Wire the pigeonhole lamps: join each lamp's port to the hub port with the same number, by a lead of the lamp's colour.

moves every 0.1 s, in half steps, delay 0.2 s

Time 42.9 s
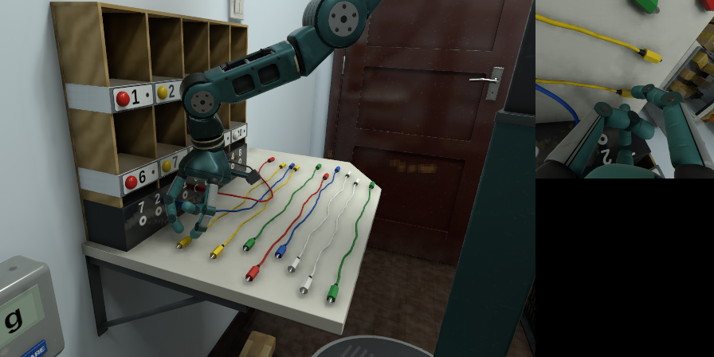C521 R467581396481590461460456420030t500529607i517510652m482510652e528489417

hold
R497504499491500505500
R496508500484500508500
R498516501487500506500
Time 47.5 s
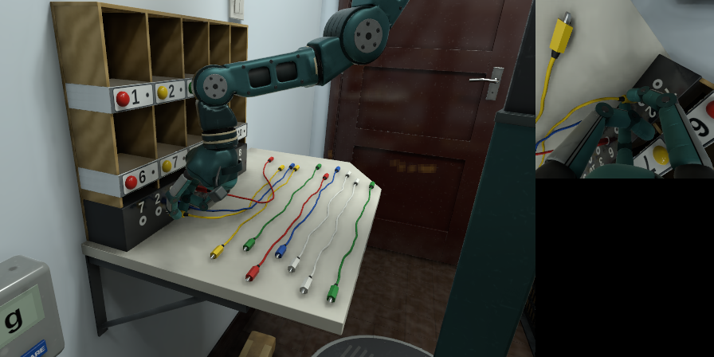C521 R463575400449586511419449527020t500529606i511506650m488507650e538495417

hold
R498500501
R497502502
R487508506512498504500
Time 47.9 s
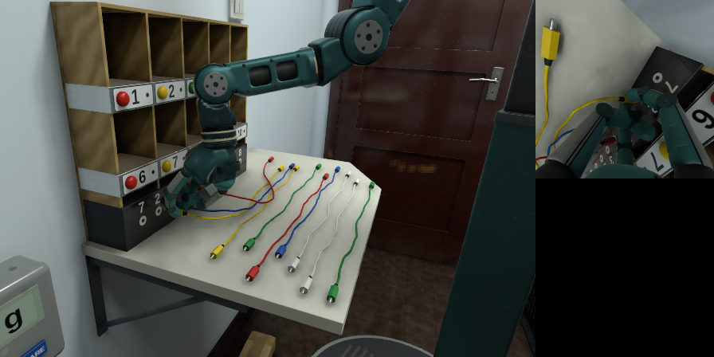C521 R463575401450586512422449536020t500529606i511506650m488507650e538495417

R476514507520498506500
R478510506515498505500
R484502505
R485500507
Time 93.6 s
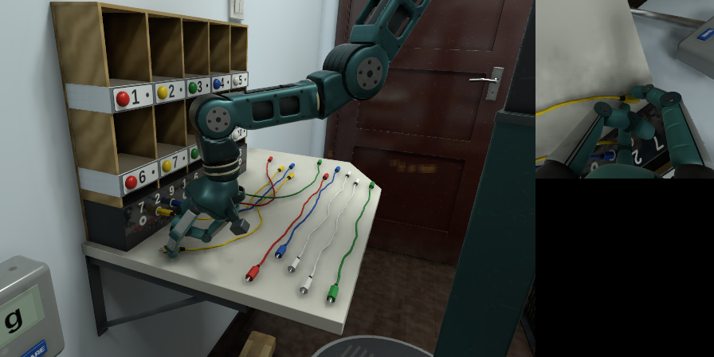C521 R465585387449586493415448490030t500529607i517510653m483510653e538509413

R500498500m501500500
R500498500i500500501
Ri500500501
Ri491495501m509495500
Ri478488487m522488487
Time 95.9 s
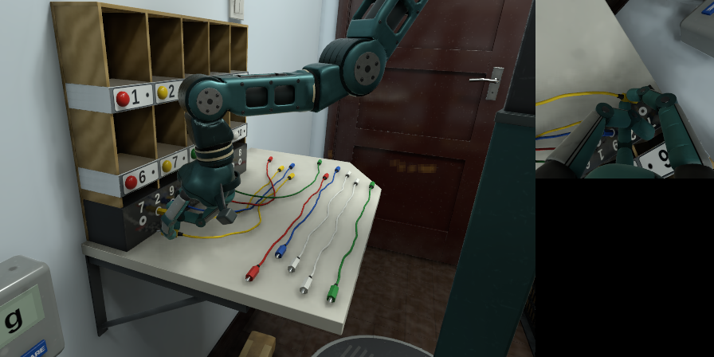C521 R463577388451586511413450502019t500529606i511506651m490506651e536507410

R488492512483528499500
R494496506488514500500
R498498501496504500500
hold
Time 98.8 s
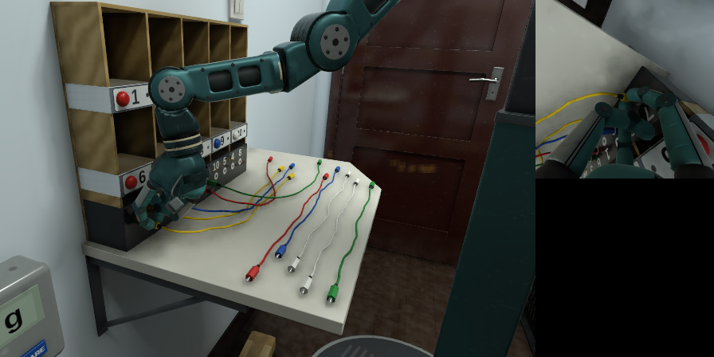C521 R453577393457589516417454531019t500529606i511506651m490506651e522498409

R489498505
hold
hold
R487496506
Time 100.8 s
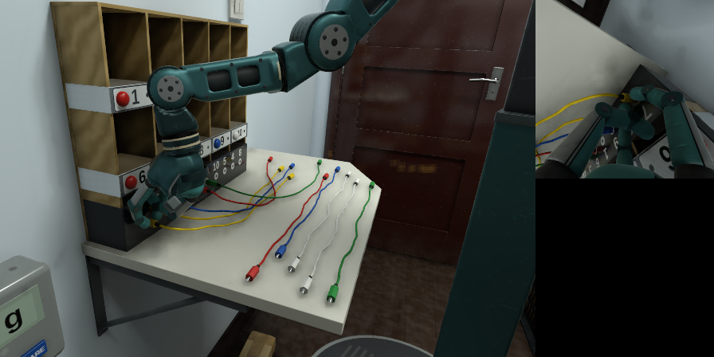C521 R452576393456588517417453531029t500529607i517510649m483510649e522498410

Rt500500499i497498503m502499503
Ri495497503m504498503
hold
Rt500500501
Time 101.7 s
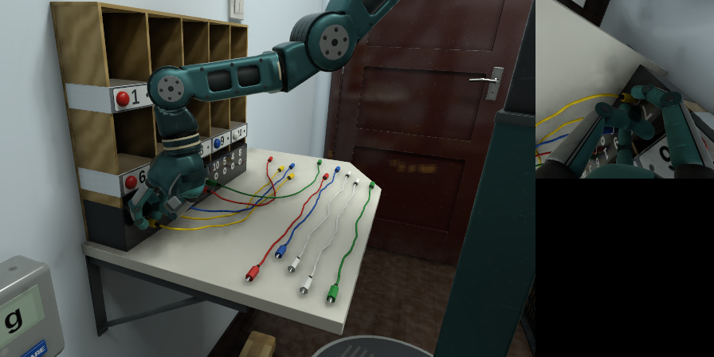C521 R452576393456588517417453531030t500529607i517510652m482510653e523498410

R583466470497444502500
R584480472498428504500
R570492476497424507500
R561500477498422508500
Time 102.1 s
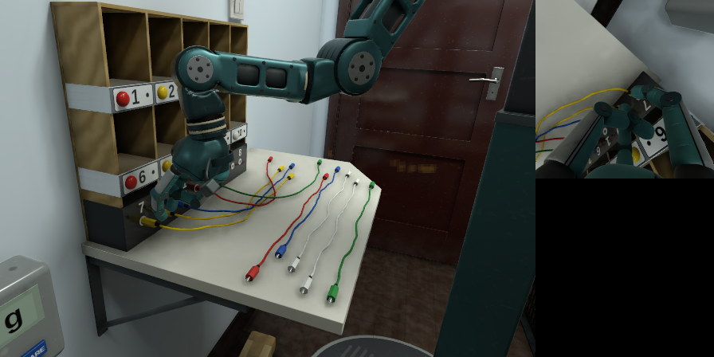C521 R464568388453588505413453513030t500529607i517510652m482510653e537509412

R556502480500422507500
R553506479500422507500
R555510478500422507500
R558520476501422506500
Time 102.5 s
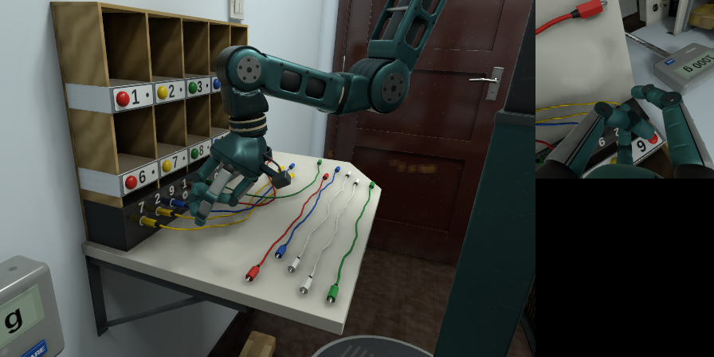C521 R478567382454585476423448464030t500529607i517510652m482510653e551515417

R560530475500428504500
R554536477498444501500
R542534481497462499500
R524522490499482498500
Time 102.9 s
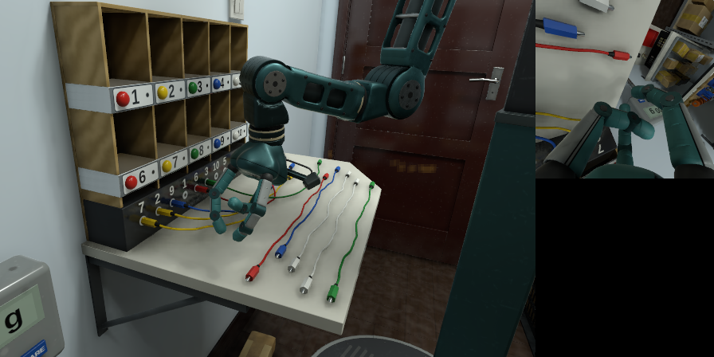C521 R491571376470583453457445429030t500529607i517510652m482510653e560518420

hold
hold
hold
hold
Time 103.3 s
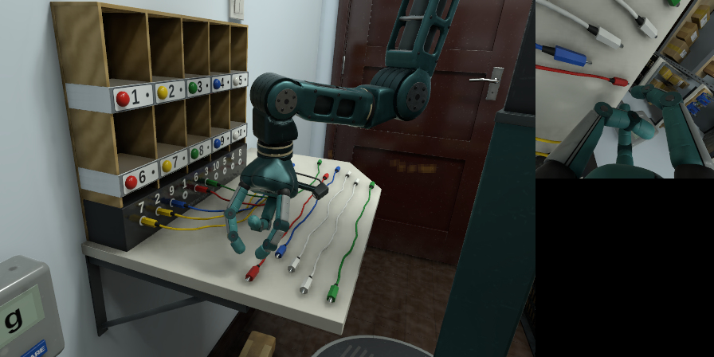C521 R497576373480583448470444423030t500529607i517510652m482510653e562519420

R506516501503498498500
R511532503510498496500
R508540502
R503536501
R500526500
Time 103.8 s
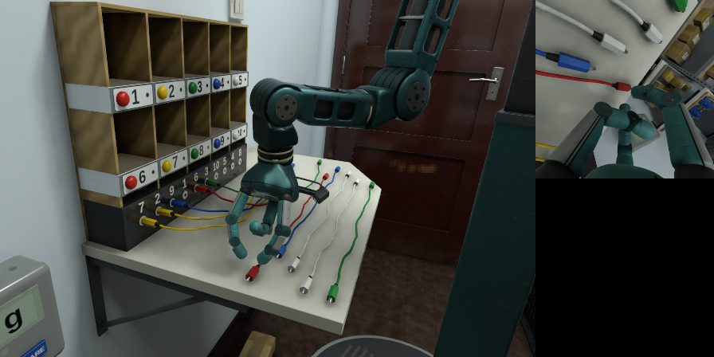C521 R498580374481585451470447421030t500529607i517510652m482510653e562519420

R500516500
hold
R501504502502500499500m501500500
hold
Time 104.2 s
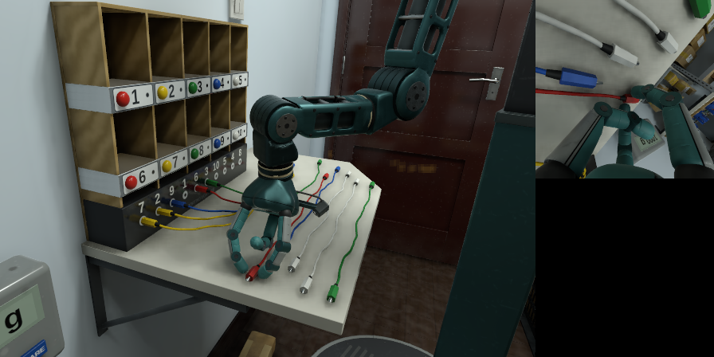C521 R499585374481585452469448420030t500529607i517510652m483510653e561518419

Rm501499500
R501502502
R502500503m502499500
R502498503
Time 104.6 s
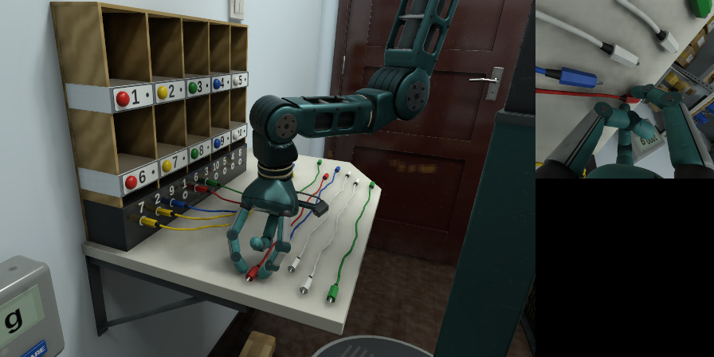C521 R499585374481586452470448420030t500529607i517510652m483510653e561518419

R502496503m502499499
hold
R500500500m499500500
hold
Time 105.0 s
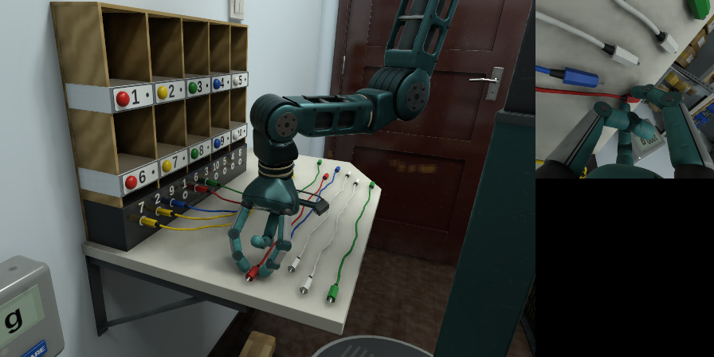C521 R499585374482586452469449420028t500529607i517510652m484509652e561519420

hold
hold
hold
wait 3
Ri491495500m509495500
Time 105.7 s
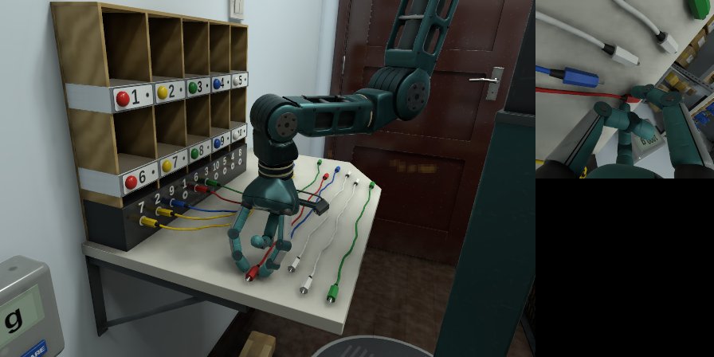C521 R499585374482586452469449420029t500529607i517510652m484509652e561518420

Ri478488487m521488487
Ri478488486m522488486
Ri479488485m521488485
Ri479488485m521488485
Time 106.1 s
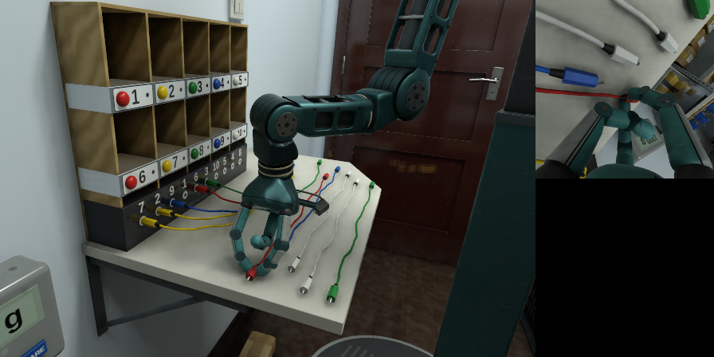C521 R499585374482586452469449420021t500529607i512507652m489506652e561518420

hold
hold
Rt500500499
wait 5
R500494500
R499476503
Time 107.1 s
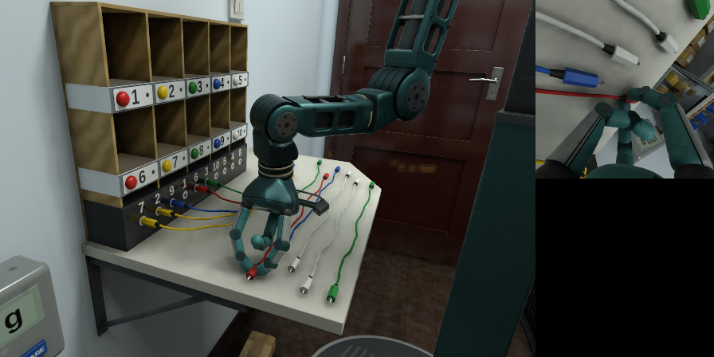C521 R499585374482586452469449420020t500529606i511507651m489506651e561518420

R498460513500506500500
R489456547501532502500
R479460581500556504500
R476464587500570504500
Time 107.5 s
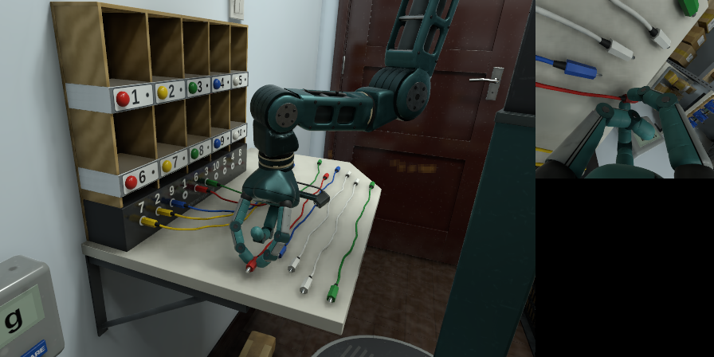C521 R499580375481586453468449420020t500529606i511507651m489506651e562519420

R475468578498578504500
R473476571494580501500
R469484568494580499500
R463492565496580498500
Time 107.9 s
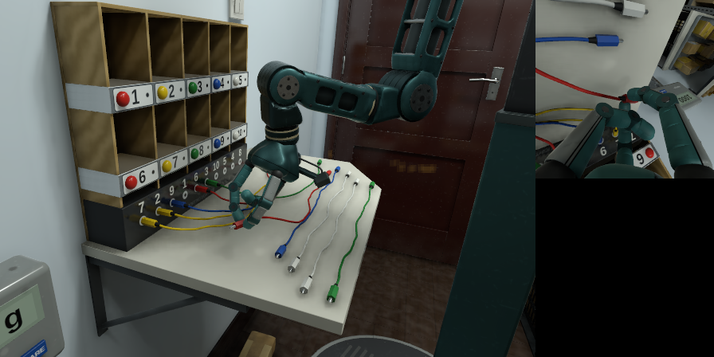C521 R493572393458585468435447445020t500529606i511507651m489506651e567520425

R454498563496580498500
R444510565499578494500
R434518564501574490500
R439520554502556492500
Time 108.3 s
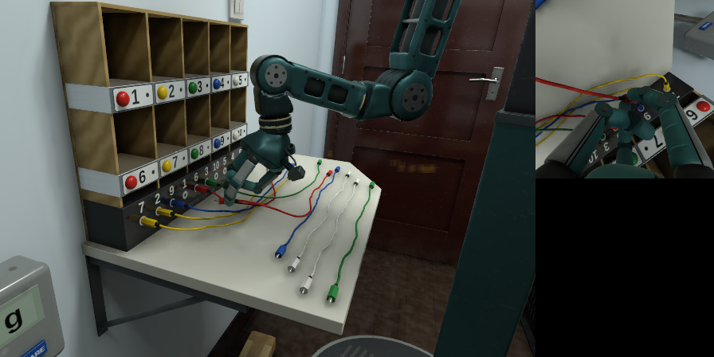C521 R485570408447585494415447494020t500529606i511507651m489506651e564519426

R451518539504536495500
R474510518501518497500
R491502505
hold
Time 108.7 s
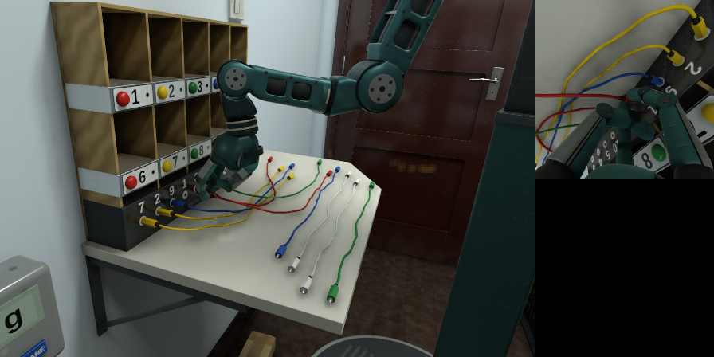C521 R472574421455587517418452530020t500529606i511507651m489506651e550516425

hold
R490508504503498505500
R481514507505496509500
R481510507
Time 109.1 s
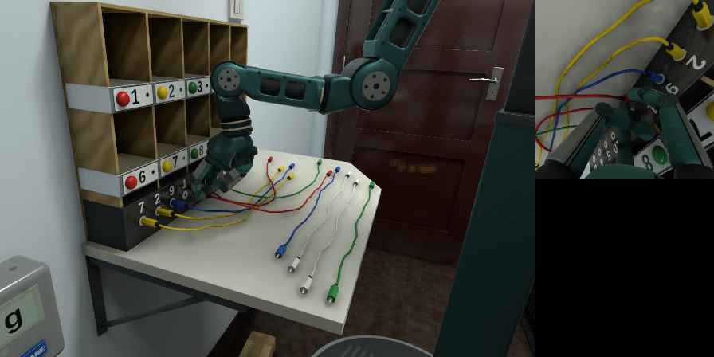C521 R471575422455588517419452533020t500529606i511507651m489506651e548515425

R485502507
R485498507499500503500
R485498507
R490498504500500500500
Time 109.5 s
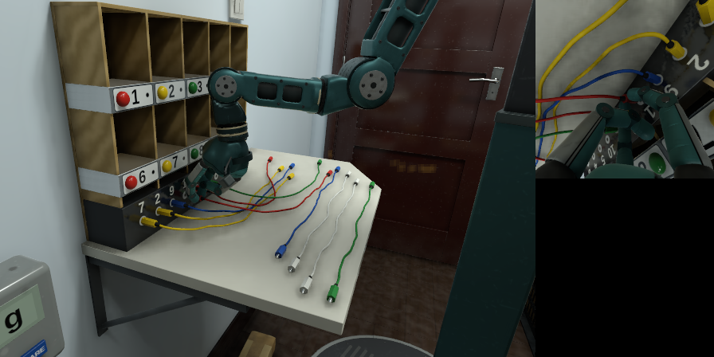C521 R467577423452586519420448530020t500529606i511507651m489506651e547515425

hold
hold
hold
R492498502
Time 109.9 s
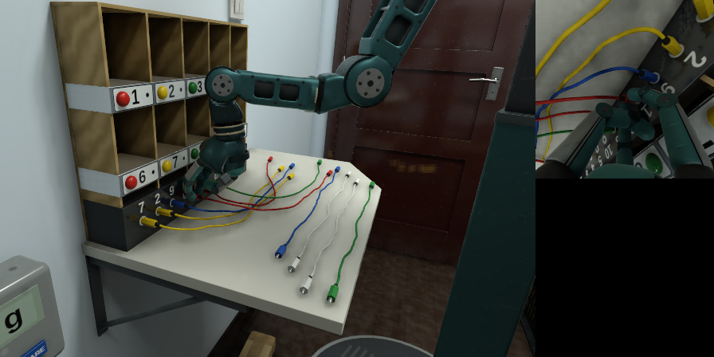C521 R466576424451585518420448530020t500529606i511507651m489506651e545514425

R490498504
R489496505
R488496503
R488498503
R489500505
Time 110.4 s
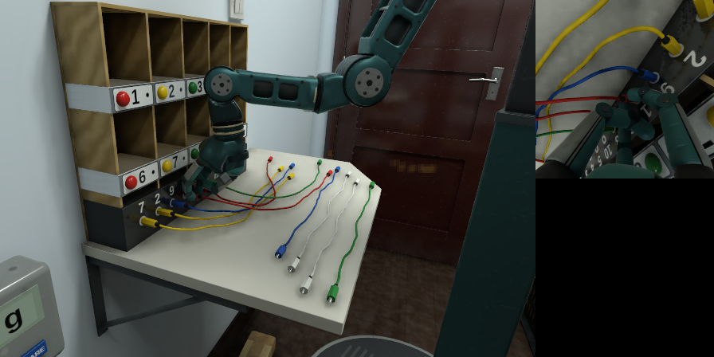C521 R466576424452586518420448530020t500529606i511507651m489506650e545514425

hold
R489500505
hold
hold
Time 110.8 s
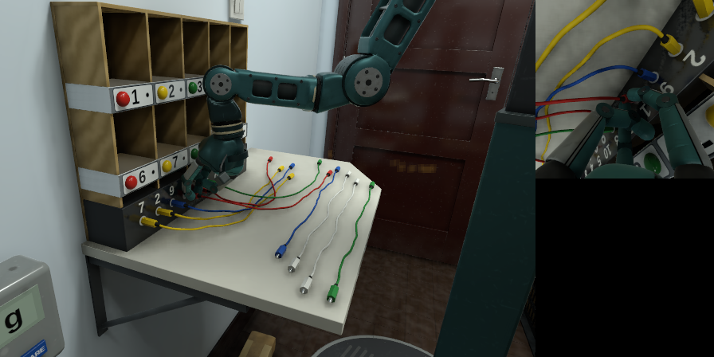C521 R465576424452586518420448530020t500529606i511507651m489506650e544514425

R487498506
R484498505
hold
R483500503
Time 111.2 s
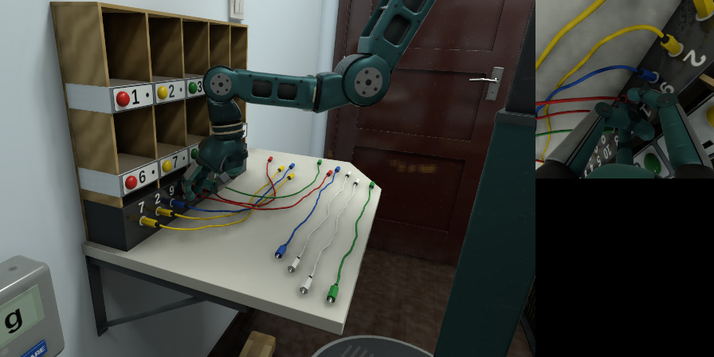C521 R465576424452586518420448530020t500529606i511506650m489506650e544514425

R482502504
R483502506
R485500507
R485498507
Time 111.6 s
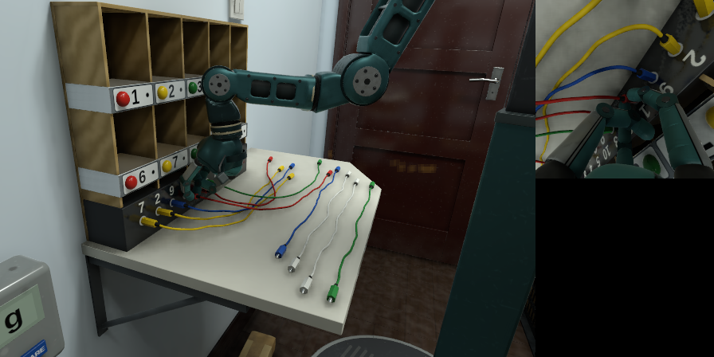C521 R465576424452586518420448530020t500529606i511506650m489506650e543513425

R484498508
R484496508
hold
R486496504t500500501
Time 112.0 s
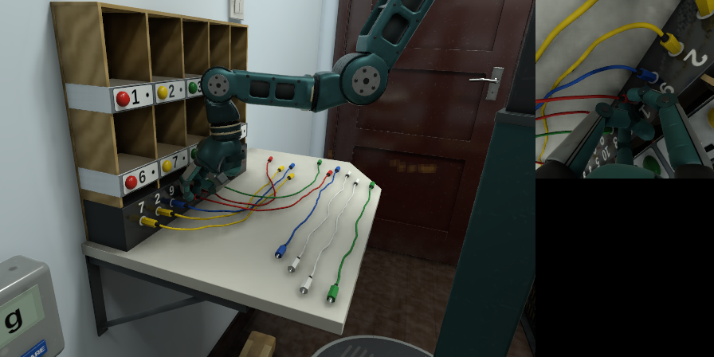C521 R464576424452586518420449530020t500529606i511506650m489506650e543513425

R496498500
R503498498
R503498498t500500499
hold
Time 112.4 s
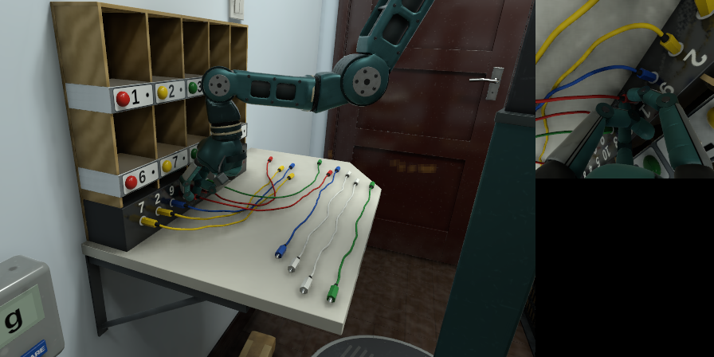C521 R465576424451585518420448530020t500529607i511507651m489506650e544513425

hold
Ri510506499m490506499
Rt500500501i510506498m490506498
Ri510506498m489506498
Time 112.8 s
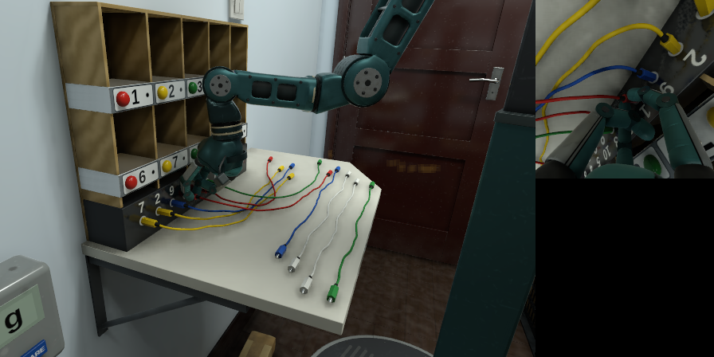C521 R465576424451585519420448530020t500529606i511507651m489506651e544514425

Ri507504501m493504501
Ri500500503m500500503
Ri497498503m503498503
Ri495497502m504497502
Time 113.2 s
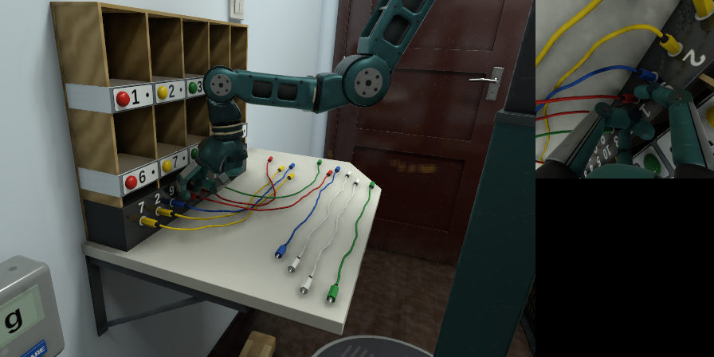C521 R465576424451585518420448530037t500529607i522513649m478512649e545514425

Rm503498501
hold
hold
R517482494
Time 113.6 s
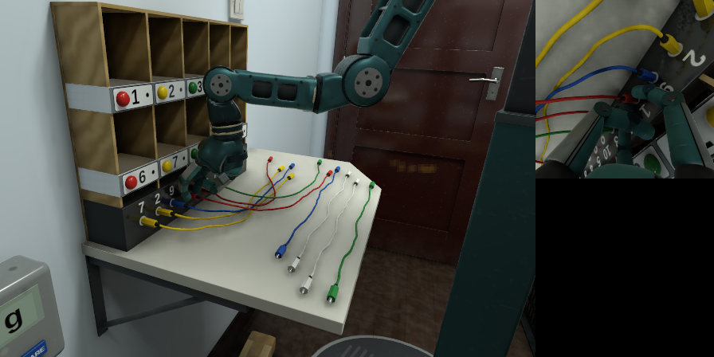C521 R465576424451585518420448530030t500529607i518510652m482510652e545514425

R538464493500504500500
R567460513501522502500
R585466539502544503500
R585472563502560503500
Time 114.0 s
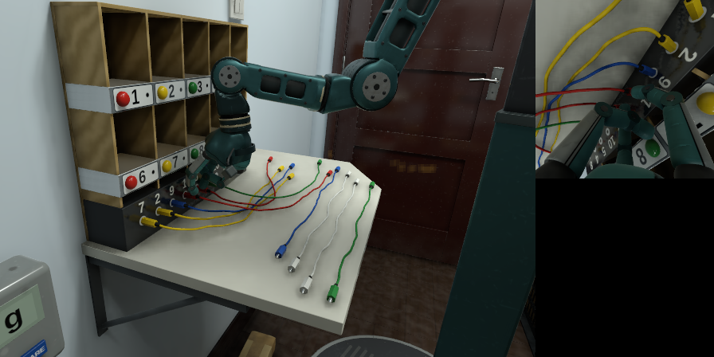C521 R470571423452585520421448533030t500529607i517510652m483510652e549515425

R573476577500570504500
R562480582500576504500
R555482581500578504500
R548484578500576507500
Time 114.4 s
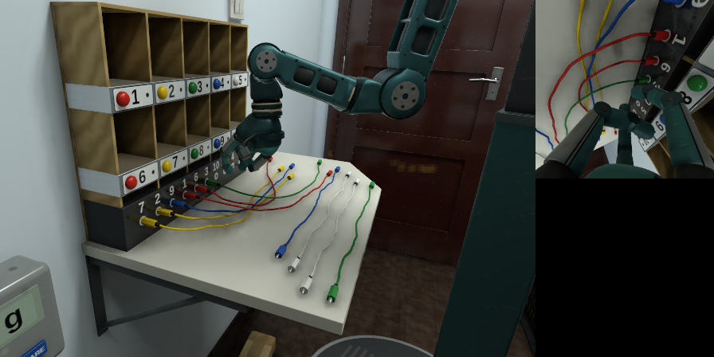C521 R488565438463584541446445564030t500529607i517510652m483510652e563519428

R544484576502576511500
R544484579503576512500
R546484582504574514500
R551482584507570515500
